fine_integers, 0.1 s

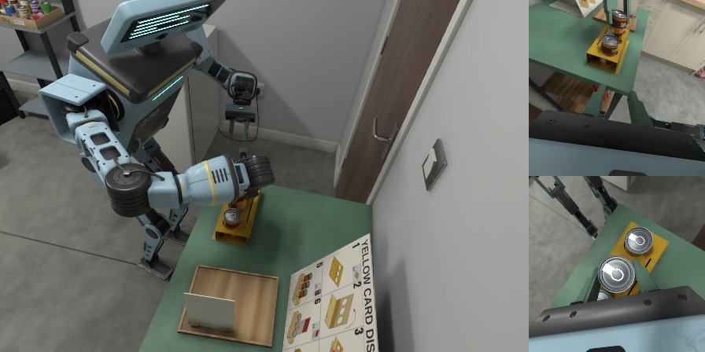R 501 -161 937, -41 29 -86, 56 83 2, 54. L 385 80 937, 28 -80 -53, -94 -34 1, 40. Base. Camera 789 -795 1723, -22 67 -71, 92 39 8
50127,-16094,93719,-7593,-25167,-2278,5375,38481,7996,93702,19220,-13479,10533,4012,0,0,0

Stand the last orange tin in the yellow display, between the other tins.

50124,-16099,91819,-7706,-25138,-2308,4382,38474,8000,93703,19219,-13479,10533,4012,-8,-4,0
